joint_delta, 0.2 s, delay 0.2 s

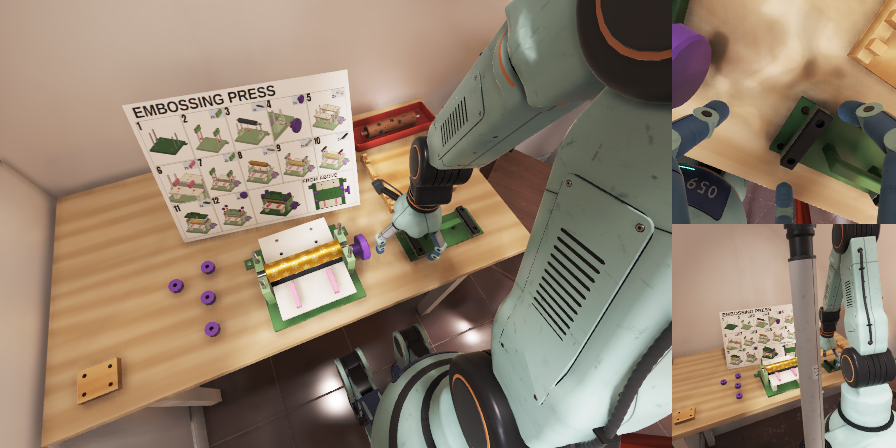R joints 13 7 141 6 22 72, 266 -70 45, 0 -1 -100, -1 -100 1, 106, tips 0 -61 147, 53 30 147, -53 31 147. Torso joints 189. Base. Head -22 60. Camera 39 185 642, 46 -19 -87, -37 -93 0

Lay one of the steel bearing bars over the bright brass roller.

R498549505516446484475t500513500i489494500m510494500 E500499
